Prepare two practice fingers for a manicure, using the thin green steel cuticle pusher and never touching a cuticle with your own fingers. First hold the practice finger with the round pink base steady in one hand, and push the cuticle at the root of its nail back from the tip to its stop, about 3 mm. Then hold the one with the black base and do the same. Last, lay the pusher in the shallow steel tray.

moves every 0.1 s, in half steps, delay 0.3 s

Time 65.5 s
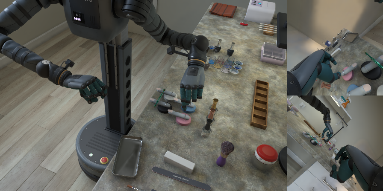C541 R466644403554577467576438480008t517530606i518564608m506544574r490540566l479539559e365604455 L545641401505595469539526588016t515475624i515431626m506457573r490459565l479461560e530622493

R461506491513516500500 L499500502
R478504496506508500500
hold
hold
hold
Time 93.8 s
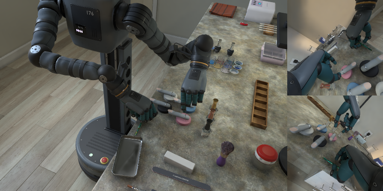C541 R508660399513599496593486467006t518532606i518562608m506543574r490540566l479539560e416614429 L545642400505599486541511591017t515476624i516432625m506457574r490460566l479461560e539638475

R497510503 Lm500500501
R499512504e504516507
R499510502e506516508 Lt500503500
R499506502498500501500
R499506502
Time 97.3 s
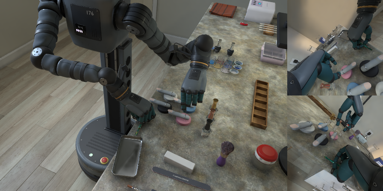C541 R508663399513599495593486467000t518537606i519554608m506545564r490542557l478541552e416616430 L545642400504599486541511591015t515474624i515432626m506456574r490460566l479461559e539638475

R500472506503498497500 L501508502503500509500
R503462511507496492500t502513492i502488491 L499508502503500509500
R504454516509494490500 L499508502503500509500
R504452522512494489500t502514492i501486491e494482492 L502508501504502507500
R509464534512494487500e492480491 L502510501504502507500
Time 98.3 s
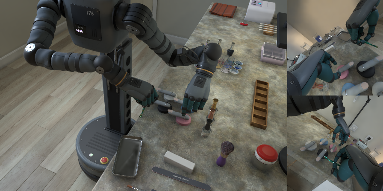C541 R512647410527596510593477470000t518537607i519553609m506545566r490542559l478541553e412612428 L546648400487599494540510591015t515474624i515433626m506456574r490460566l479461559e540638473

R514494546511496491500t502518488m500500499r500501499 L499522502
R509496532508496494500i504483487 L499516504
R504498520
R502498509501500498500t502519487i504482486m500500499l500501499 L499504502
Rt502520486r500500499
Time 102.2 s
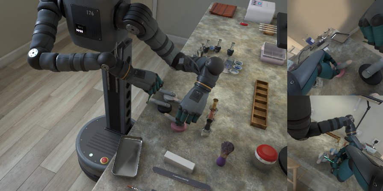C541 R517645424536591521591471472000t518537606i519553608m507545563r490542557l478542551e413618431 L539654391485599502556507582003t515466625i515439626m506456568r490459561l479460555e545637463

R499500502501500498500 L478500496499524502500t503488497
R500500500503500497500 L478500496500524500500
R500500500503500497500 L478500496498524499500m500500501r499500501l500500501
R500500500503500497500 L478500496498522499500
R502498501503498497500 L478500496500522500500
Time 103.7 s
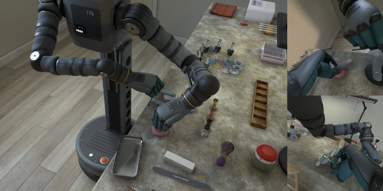C541 R519646423542586529589466470000t518537606i519553608m507545563r490542557l478542551e413621433 L522653386489599512596507526003t516465626i515439625m507456568r490458560l478460555e553628445

R500500500503500497500i505480484r500501499 L478500504500524500500e513474479
R502500501503500497500 L478500504499522502500e513472479
R501500502505500497500 L476500503499522502500
R501500502505500497500 L477500501500522500500
R500500500503500497500 L480500503500520500500
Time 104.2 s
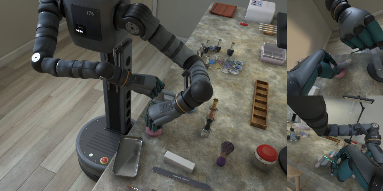C541 R520645422546583532588464469000t518537606i519553608m507545563r490543556l478542551e414623434 L516653386493599514600507504003t516465626i515439625m507456568r490458560l478460555e555622439

R500498500501498496500 L484500504499516502500
L489500503498510501500
L493500502498504499500
L497502503500502500500
hold
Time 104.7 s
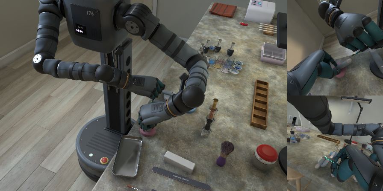C541 R520645422548581535587462469000t518537606i519553608m507545563r490543556l478542551e415625435 L512653386495599515599507487003t517465626i516439625m507456568r490458560l478460555e555620433

hold
R498504499
R495508496
R493510494498498501500e503494497
R494510492498496501500e504488493
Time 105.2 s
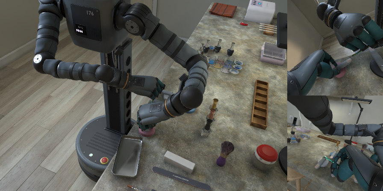C541 R520646422548581535587462469000t518537606i519553608m507545563r490543556l478542551e415625435 L512653386495599515599507486003t517465626i516439625m507456568r490458560l478460555e555619433

R496508493498498501500e504490493
R497506497498498501500e504492495
Re503494497
R498500501
hold
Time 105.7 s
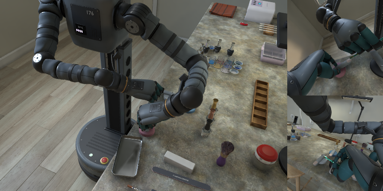C541 R519648419546582534588463471000t518537606i519553608m507545563r490543556l478542551e415623434 L512653386495599515599507486003t517465626i516439625m507456568r490458560l478460555e555619433

hold
R498502499
R499506498
R499506496
R497506495
R497502495
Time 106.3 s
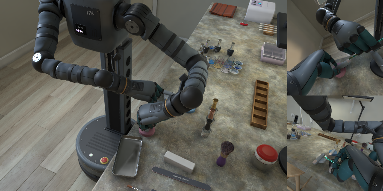C541 R519649419546582535588463472000t518537606i519553608m507545563r490543556l478542551e415623434 L512653386495599515599507486003t517465626i516439625m507456568r490458560l478460555e555619433

R498500493
R498500493
R497500495
R497500495
R497500495
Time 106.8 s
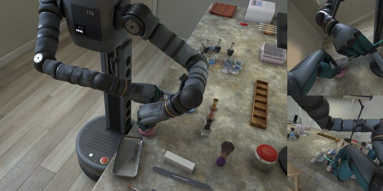C541 R519650416546582535588463472000t518537607i519553608m507545563r490543556l478542551e416624434 L512653386495599515599507486003t517465626i516439625m507456568r490458560l478460555e555619433

R499498498
R497498497e502490494
R497500497e500490494 Lt500488496i501506498
hold
hold
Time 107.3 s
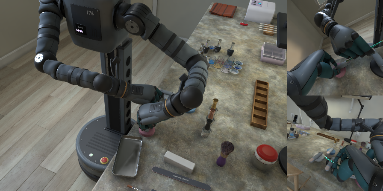C541 R519650415546582535588463472000t518537607i519553608m507545563r490543556l478542551e416623433 L512653386495599515599507486003t517465626i516439625m507456568r490458560l478460555e555619433

hold
R496498505
R499496512
R500490521 L497500503
R501484525
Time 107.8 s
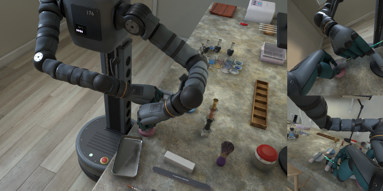C541 R518650415546582534588463472000t518537607i519553608m507545563r490543556l478542551e415622433 L512654386495599515599507486003t517465625i515439625m507456568r490458560l478460555e555620433

R498484522
R494486519 L499500504500498500500
R490484520 L505500504500492500500
R486484519 L512500503500484500500
R481488515 L520500504500478500500
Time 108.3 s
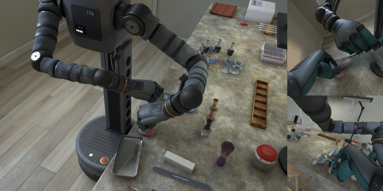C541 R518647420546582534588463472000t518537607i519553608m507545563r490543556l478542551e413621432 L512654386495599515599507486003t517465625i516439625m507456568r490458560l478460555e555620433

R477494508 L525502501500476500500t501493498i502511497
R472498502t501520485 L525502501500474500500
R469502499 L524502503499474498500
R469502499 L526502504499474498500
R470500502 L526502504501474498500
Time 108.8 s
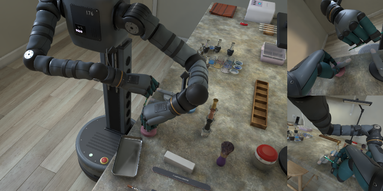C541 R513645423546582534588463471000t518537607i519553608m507545563r490543556l478542551e406620432 L515653386492599514600508504000t516461624i516436625m507456568r490458560l478460555e555623439

R470500502 L525502505501474498500
R471502500 L524502505501476498500
R477502501 L524502505501476498500
R483500501 L525502507501474498500
R491500502 L525502507500474500500
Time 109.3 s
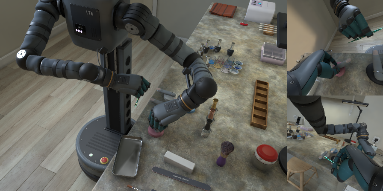C541 R505645422546582534588463472000t518537607i519553608m507545563r490543556l478542551e399621434 L522653386489599511596508528000t517461624i516436626m507456568r490458560l478460555e555626447

L525502507500474500500
L524502509501474498500
L522502511501474498500
L522502511501474498500
L524502511501474498500
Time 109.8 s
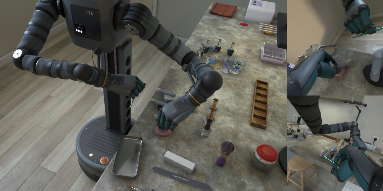C541 R502645422546582534588463472000t518537607i519553608m507545563r490543556l478542551e397621435 L528653387486599508586508550000t517461624i516436626m507456568r490458560l478460555e553629455

L524502511502474499500
L524502511502474501500
L523502513500474500500
L523502515501474498500
L525502520501474498500
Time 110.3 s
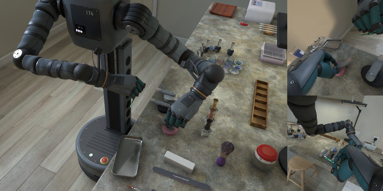C541 R502645422546582535588463472000t518537607i519553608m507545563r490543556l478542551e397621435 L534653389485599506571507570000t517461624i516436626m507456568r490458560l478460555e550631462

L527502527501476498500
L528502538501476498500
L529502544502474501500
L524502538502478501500
L517502528501486498500
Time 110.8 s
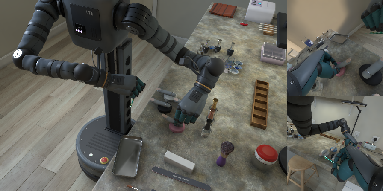C541 R502645422546582535588463472000t518537607i519553608m507545563r490543556l478542551e397621435 L541653394484599501552507585000t517461624i516436626m507456568r490458560l478460555e546633471

L509502517501494498500
hold
hold
hold
Lt500497500i500506499
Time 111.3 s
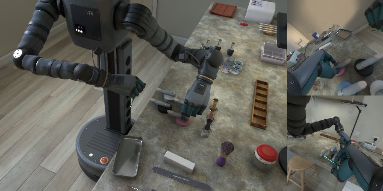C541 R502645422546582535588463472000t518537607i519553608m507545563r490543556l478542551e397621435 L546653400484599499540507591000t517461624i516436626m507456568r490458560l478460555e543634477

L499500504t499500500i500501500
L499494504t500501500i500499500
L499490502t500502500i500499500
L498480501t500503500i500499500
L497470503t500504500i500497500
L494466507t500510500i500495500m500500502r500500502l500500502
L489466509t499510500i499497500m500501504
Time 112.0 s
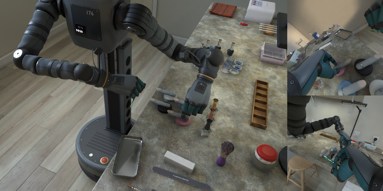C541 R502645422546582535588463472000t518537607i519553608m507545563r490543556l478542551e397622435 L546650401484599500540507591003t516463625i516434626m507456568r490458560l478460555e544633477

L480478517502500501500i499500500
L472490525m500501503r500500502l500500502
L469498528501500502500m500500502r500500502
L468500530503502503500m500500502
L468500532r500500502
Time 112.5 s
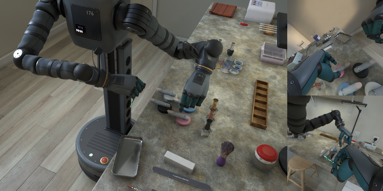C541 R502645422546582535588463472000t518537607i519553608m507545563r490543556l478542551e397622435 L542644404484599500540506592014t516473625i515431626m507457572r490458562l478460557e544631479

L468502532502500501500i500501500m500499501l501501501
L468508530502500501500r500501501
L471514527
L477516520r500501501l501501501
L485512514
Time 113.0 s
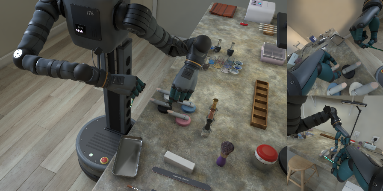C541 R502645422546582535588463472000t518537607i519553608m507545563r490543556l478542551e397622435 L533645412483599502540505591014t516474625i515432626m507457574r490459565l478460559e538633486

L493506508
hold
L499500502
hold
L499500502t499498499i500503499
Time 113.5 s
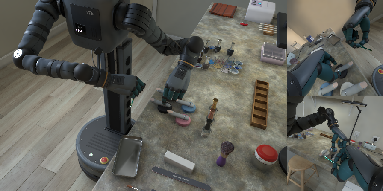C541 R502645422546582535588463472000t518537607i519553608m507545563r490543556l478542551e398622435 L530648415483598503540505591014t516474625i515432626m507456574r490460566l479461560e533634489

L499506502t499498500
L499512502
L499518502
L499520502
L499516502
L499510502
hold
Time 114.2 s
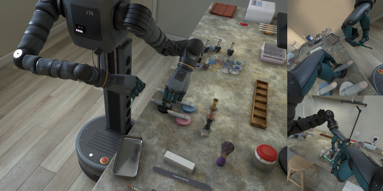C541 R502645422546582535588463472000t518537607i519553608m507545563r490543556l478542551e398622435 L530652415482598503540505591011t515472625i515435625m507456574r490460566l479461560e531635490

hold
L499500504
hold
L499500502t500497500i500501501
Lt500495500i500504501
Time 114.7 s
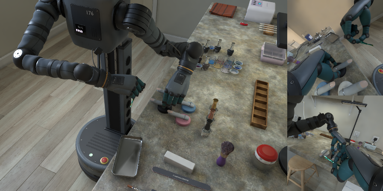C541 R502645422546582535588463472000t518537607i519553608m507545563r490543556l478542551e397622435 L530654415483598503540505591011t515472625i515435625m507456574r490460566l479461560e530635490

Rt500520486i505480483 Lt500495500i500504500
Lt500499500i500505500
Lt500495498i501506498r500500499l500500499
Lt501490497i502510497m500500497r500500497l500500498
Lt501485495i502514495l501500497
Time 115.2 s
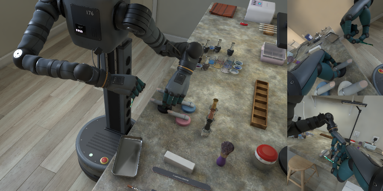C541 R502645422546582535588463472000t518537607i519553608m507545563r490543556l478542551e398622435 L530654415483598503540505591008t515470625i515437626m507456574r490460566l479461560e530635490

Lm500500497r500500497
Lm500500497r500500497l501499497
Lt500487496i502514495m500500497
Lm500500497r500500497l500500498
L498500501m500500497r500500497l500500498
L483500501500504500500m500500497l500500498
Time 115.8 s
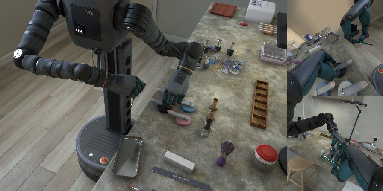C541 R502645422546582535588463472000t518537607i519553608m507545563r490543556l478542551e398622435 L530654415483598503540505591004t516466624i515439625m507456569r490460562l479461555e530635490

L467500499500508500500i502513496m500500497r500499497l500499498
L462500487499514502500
L464500475499520502500t503487496m500500497r500499498l500499498
L472500469500524500500t503492498i501506498m500499498r500499499l500499499
L477500470500524500500t503494499i500503499m499500500r500499500l500499500
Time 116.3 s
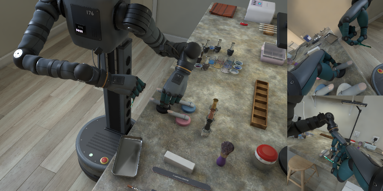C541 R502645422546582535588463472000t518537607i519553608m507545563r490543556l478542551e398622435 L526654415483598504544504590003t513466624i516441625m507456565r490459558l478460553e531636489

L483500474499524502500m499500503r500499502l501500502
L486500477498524501500t501492498r500500503
L487500480498524501500m500500503l501501502
L489500482498524501500
L491500483500524500500
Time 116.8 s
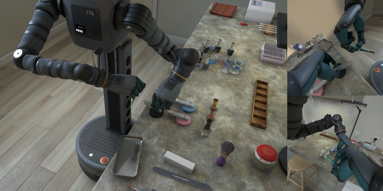C541 R502645422546582534588463472000t518537607i519553608m507545563r490543556l478542551e397622435 L520654407484598508564504576005t516469624i516441625m506456566r490458559l479459553e540636478

L489500480500524500500
L489500480498524501500
L491500483498522501500l500500501
L490500485498522501500
L491500483500524500500
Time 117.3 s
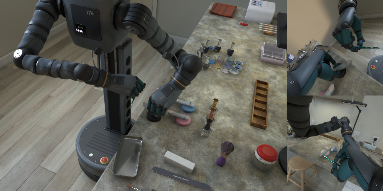C541 R502645422546582534588463472000t518537607i519553608m507545563r490543556l478542551e397622435 L518654402486598511579504562005t516468624i516441625m506456567r490458560l479460554e546635467

L489500482500524500500
L491500483498524501500
L490500485498524501500
L490500485500524500500
L490500485500524500500
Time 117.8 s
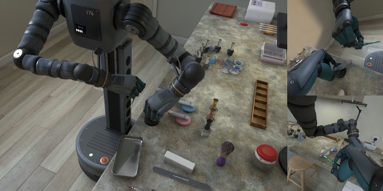C541 R502645422546582535588463472000t518537607i519553608m507545563r490543556l478542551e397622435 L515654397489598514591505541005t517468624i516441625m506456567r490458560l479460555e550632457

L492500485498524501500
R507498504 L491500487498524501500
R515496506e513490491 L491500487498524501500t498492498
R521496506 L492500485498524501500e513474464
R524496505 L490500485500524500500e517464463
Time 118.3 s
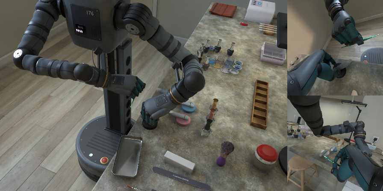C541 R503645422546582535588463472000t518537607i519553608m507545563r490543556l478542551e398621435 L513654393492598516598505519005t517468624i516441625m506456567r490458560l479460555e553628446

R525496507 L492500485500522500500e511468462
R527496508498502499500 L492500485498522501500
R527496508 L489500486498524501500t497493498i501505499
R525496507 L489500486499524502500
R524498505 L493500489500518500500
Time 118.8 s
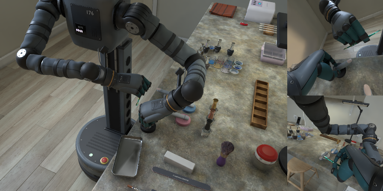C541 R509645423546582535588463472000t518537607i519553608m507545563r490543556l478542551e403620433 L512654389496598518600505499004t517467624i516440625m506456567r490458560l479460555e555621437

R523500500 L494500492498512499500
R522504496 L495502496498506501500
R519506491
R514506489 L498500501
R511504493
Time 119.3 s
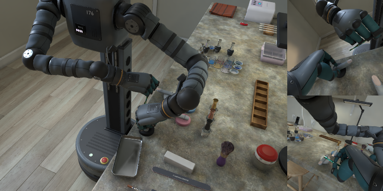C541 R517645423546582534588462471000t518537607i519553608m507545563r490543556l478542551e410619432 L511654386499598518598505482004t516467624i516440625m506456567r490458560l479460555e555618430

hold
R499500502
hold
hold
R502504499500504500500
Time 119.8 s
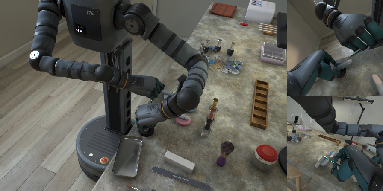C541 R519646422546582534588462471000t518537607i519553608m507545563r490543556l478542551e413620432 L511654386498598518598505482004t516467624i516440625m506456567r490458560l479460555e555618430

R504508493499506502500
R505512491500508500500
R505512489498508499500
R502512492
R500510494500502500500
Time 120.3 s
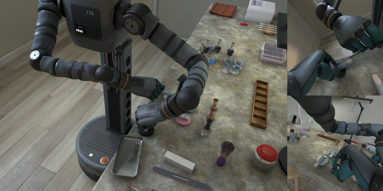C541 R520647420547582532587463468000t518537607i519553608m507545563r490543556l478542551e414620432 L511654386498598518598505482004t516467624i516440625m506456567r490458560l479460555e555618430

R497508495
R497504495
R498502493
R498500493
R495500494
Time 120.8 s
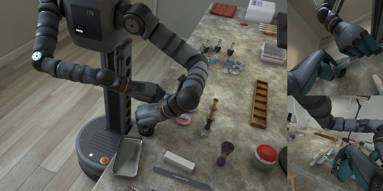C541 R521650417548582531586463466000t518537607i519553608m507545563r490543556l478542551e414622433 L511654386498598518598505482004t516467624i516440625m506456567r490458560l479460555e555618430

R495500494
R498500493
R499498496
R497498497
R497500497
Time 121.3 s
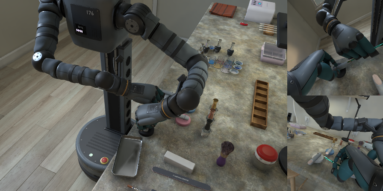C541 R520651415548582531586463466000t518538607i519553608m507545563r490543556l478542551e415622433 L511654386498598518598505482004t516467624i516440625m506456567r490458560l479460555e555618430

hold
hold
hold
R498498506
R500496513
